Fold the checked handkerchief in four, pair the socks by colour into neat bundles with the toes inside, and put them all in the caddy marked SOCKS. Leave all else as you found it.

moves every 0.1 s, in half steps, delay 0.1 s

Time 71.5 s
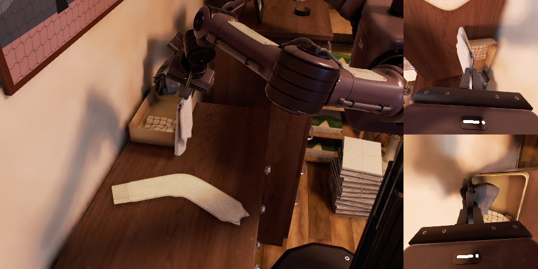C536 R469651547436576513574565485010e576573572 L488635478478586546408466521005e540570380

L503498495
hold
hold
hold
hold
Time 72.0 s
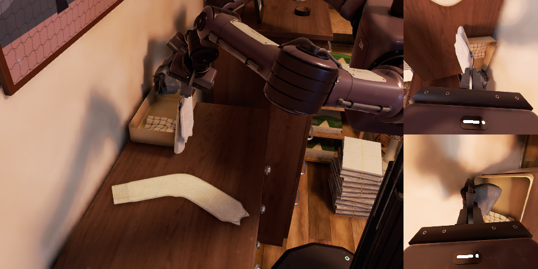C536 R469651548435575514573567485010e577574573 L488635479477585547409464520005e540570380

hold
hold
hold
hold
hold
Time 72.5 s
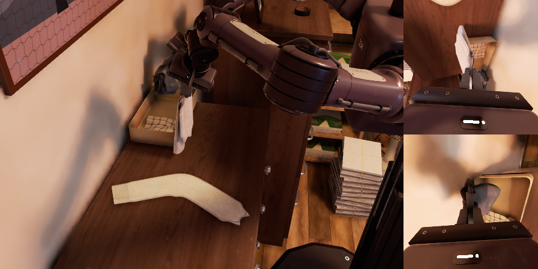C536 R469651548435575514573567485010e577574573 L488635479477585547409464520005e540570380

hold
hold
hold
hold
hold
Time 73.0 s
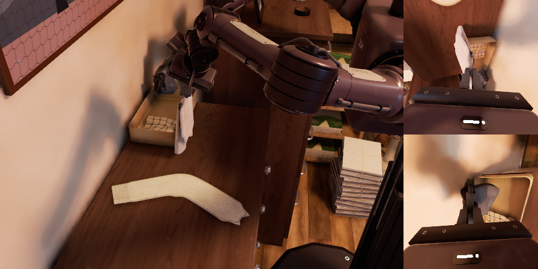C536 R469651548435575514573567485010e577574573 L488635479477585547409464520005e540570380

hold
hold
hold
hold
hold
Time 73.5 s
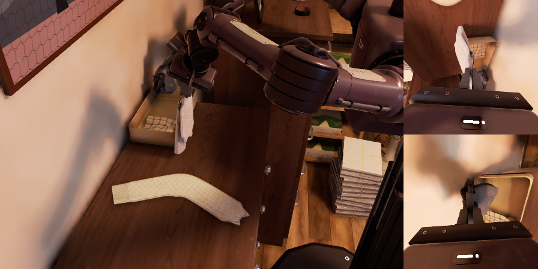C536 R469651548435575514573567485010e577574573 L488635479477585547409464520005e540570380

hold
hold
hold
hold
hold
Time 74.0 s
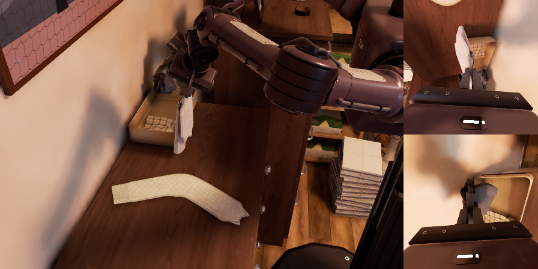C536 R469651548435575514573567485010e577574573 L488635479477585547409464520005e540570380

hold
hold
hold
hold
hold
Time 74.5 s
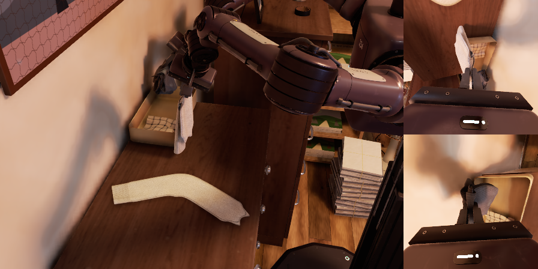C536 R469651548435575514573567485010e577574573 L488635479477585547409464520005e540570380

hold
R491508502 L511522498497502503500
R481520504 L519546496494506509500
R474530505500500502500 L530560492492508509500
R472530504 L539564490492506509500
R474532505 L550562488492506509500e497514497
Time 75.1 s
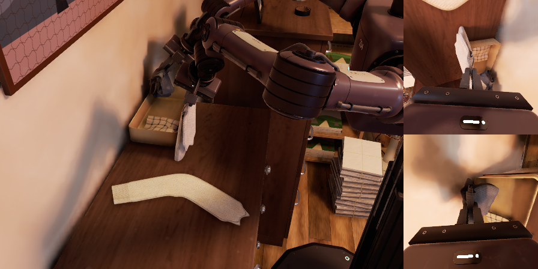C536 R464656549435575513573567484010e573578570 L493646478474586544412461525005e539574379

R481534504 L556556487492508510500e498508498
R496536501500500498500e484532490 L560552488492508510500
R513536499499500496500e490534500 L562552489492506509500
R527530498498502491500e495526503 L562554487492506509500
R536526493497500485500e498512500 L560554486490508508500
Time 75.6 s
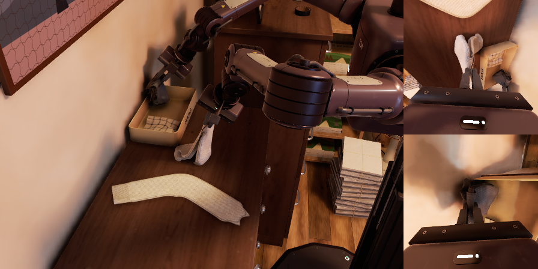C536 R461665549436576513574565484010e570583569 L506660475470587539417456533005e539576378

R539524490496500483500e495506495 L560554488490508508500
R539524492496500483500e491504492 L560552488492506509500
R537528491497500483500 L560552486492506509500
R535530491497500483500 L560552486492508509500
R530536494496500481500 L562552487492508509500
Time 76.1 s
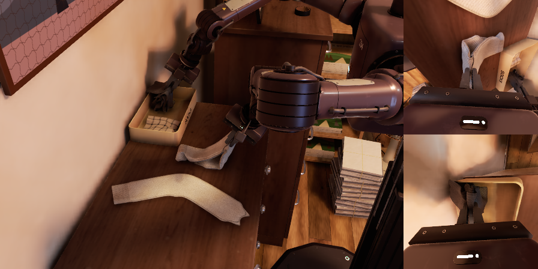C536 R471673547449585511583553482010e570585569 L522675472465587534423452542005e536581382

R523536497496500481500 L560548486492506509500
R517534497496500483500 L553538489492506509500
R513528497497500485540 L544526493492506509515e485516542
R509514498498500489540 L528512494495504505500e489504530
R506504499499500496540
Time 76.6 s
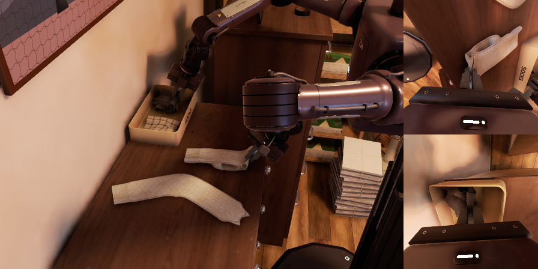C536 R476683546464593507591537481010e566589565 L538687469460586530430450551005e531588392

R504500499500502498540
R502500498500502500540
R502498498500500500531 L500500500
R502498500
hold
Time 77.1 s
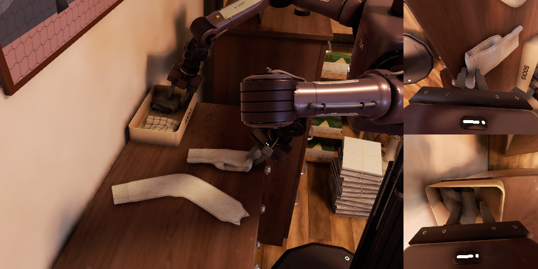C536 R476683546465593507591536481050e566589565 L538687469460586530430450551020e531587392

hold
hold
hold
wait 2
R513472499498500498500 L516476491497498495518
R524446495497500493500 L524450483494496491500
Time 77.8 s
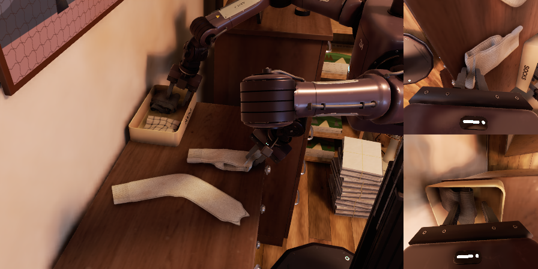C536 R476683546466594507592535481052e566588565 L538687468460587530430450551020e531586392

R532424493497500485500 L514430483489492483500
R539414490496500481518 L492422482486490479536e523438476
R548420484497500483500 L457440472485490476500e528454455
R563438475499500487500e519460506 L426468462485488474500e523482448
R577460467e528470522 L413488455485488474500e514500462
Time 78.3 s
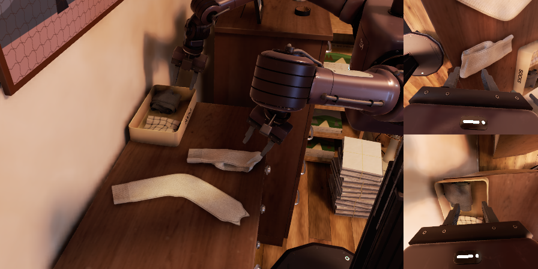C536 R485664544476597504595524480052e569579566 L536671463472594518420467550056e536575387

R588480462e534482532 L412498453487490475500e508500483
R592490460 L414502453485490476500e497502503
R592494460 L414500453486490479500e490506518
R590496460 L416500453489492483500e489502522
R584496461e522488513 L415500455492494490500
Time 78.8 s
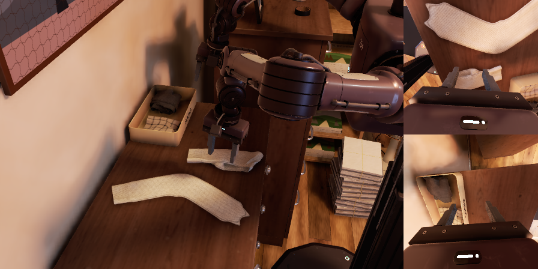C536 R510658533479598504595522480070e581573576 L509670450496600503410496544056e537575383

R568498468e516480503 L427500460497496495500
R550498476e508486500 L444500468
R529498488 L470500479500500502500
L491500494
hold
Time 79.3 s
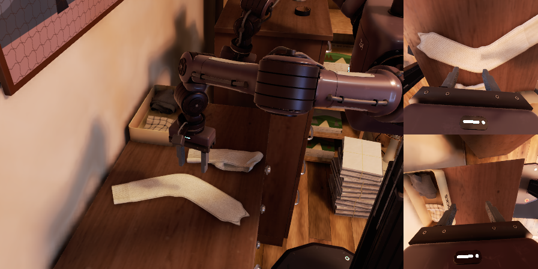C536 R523658527479598504596521480070e584570578 L494670441500600500409500542056e536575385

hold
L502518500
L500538500
L498552498
L496558499
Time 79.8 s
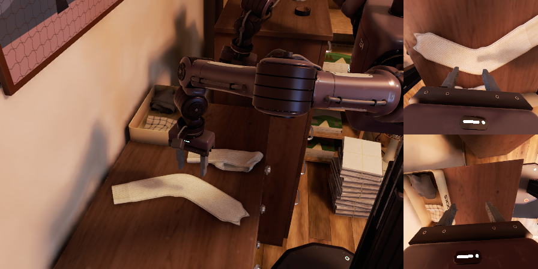C536 R523658527479598504596521480070e584570578 L494675442500600500409500542056e535577386

L498558500
L500552500500502500500
L502538500
L502524500
L502512498
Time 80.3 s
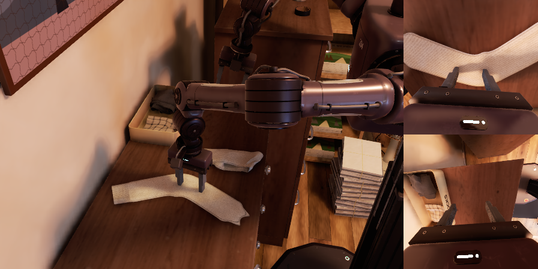C536 R523658527479598504596521480070e584570578 L492689442500600500410500543056e532585389

L502508498500500500490
L502506498500500500490
L502506498500500500490
hold
L502506498500500500490
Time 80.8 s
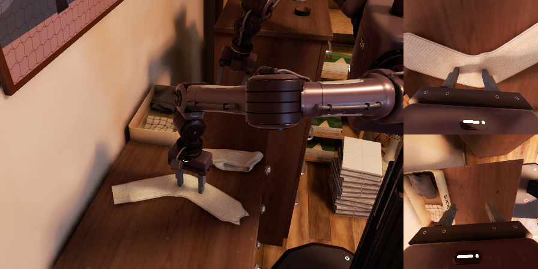C536 R523658527479598504596521480070e584570578 L492690442500600500410500543046e532586389

L504506499500500500490
L504506499500500500490
L502506498500500500490
hold
L505506497500500500490
L505506497500500500490
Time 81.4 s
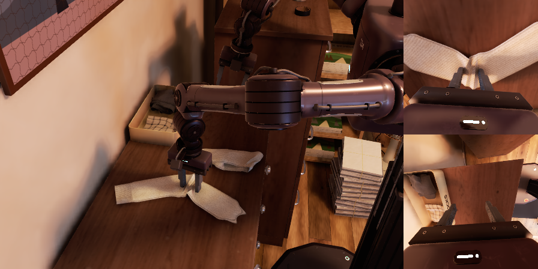C536 R523658527479598504596521480070e584570578 L492690442500600500410500543036e532586389

L502506498500498500490
L502506498500498500490
L503506497500500500491
L503506497500500500492
L505506497498500500495
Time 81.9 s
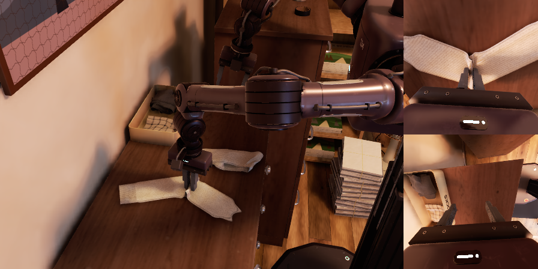C536 R523658527479598504596521480070e584570578 L492690442499600500409499542007e532586389

hold
hold
hold
hold
hold
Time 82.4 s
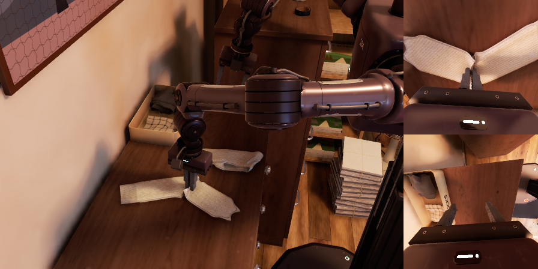C536 R523658527479598504596521480070e584570578 L492690442499600499409500542004e532586389

hold
hold
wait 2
L503486497507500497500e503492497
L503462497512500492500
L502432498518500492500
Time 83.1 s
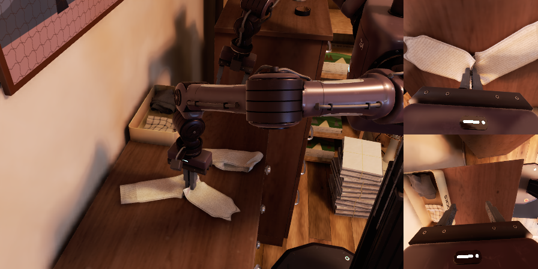C536 R523658527479598504596521480070e584570578 L492688442501600502409500542004e533585388

L504412501522500490500
L504402499525500489500
L504398499523500489500
L502398500523500489500e518472481
L502400502523500489500e517472485
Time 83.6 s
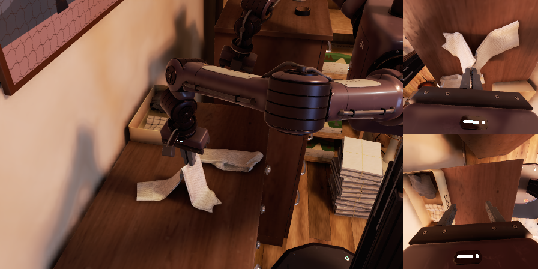C536 R523658527479598504596521480070e584570578 L492663442510597523409500542004e539578377

R502500500 L500402508522500492500e515476489
L500404520519496498500e512482492
L499414543515492507500e509482498
L498430565509488516500
L494452585508488522500
